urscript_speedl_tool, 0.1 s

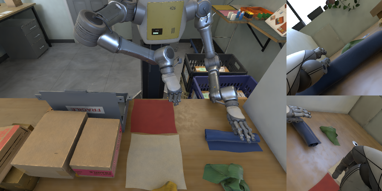R 150 549 538, 0 100 0, 33 0 -95, 23, tips 14 23 134, 16 78 135, 7 47 80, -11 43 71. L 460 686 416, -3 83 -56, 5 57 82, 37, tips 31 -107 98, 29 -155 104, 5 -165 110, -19 -156 105. Base. Camera 682, -1 69 72, 100 1 0

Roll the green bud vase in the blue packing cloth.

speedl(in_tool([0.000, 0.000, 0.000, 0.00, 0.00, 0.00]), a=5) # right
rq_move(197) # right
set_thumb([0.000, 0.000, 0.000]) # right
set_index([0.000, 0.000, 0.000]) # right
set_middle([0.000, 0.000, 0.000]) # right
set_ring([0.000, 0.000, 0.000]) # right
speedl(in_tool([-0.003, -0.042, 0.027, 0.00, 0.00, 0.00]), a=5) # left
rq_move(152) # left
set_thumb([-0.005, 0.006, 0.009]) # left
set_index([0.000, 0.000, 0.000]) # left
set_middle([0.000, 0.000, 0.000]) # left
set_ring([0.000, 0.000, 0.000]) # left
set_base([0.000, 0.000, 0.00])
